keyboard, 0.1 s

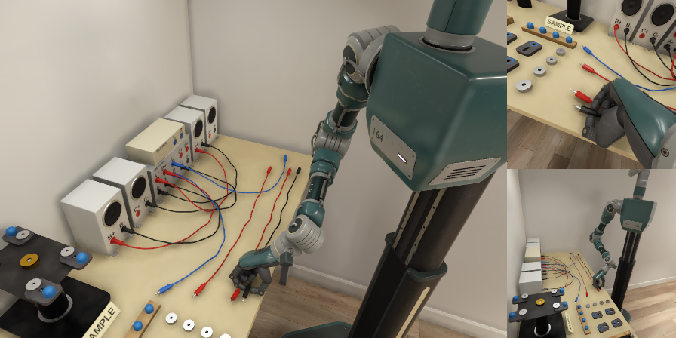R 19 779 508, -15 92 -37, -94 -1 34, 3, tips 17 33 106, 18 60 108, 7 43 74, -10 40 66, -21 39 60. Base. Camera 776, 3 60 80, 100 -4 0

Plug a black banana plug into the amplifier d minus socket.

> x3
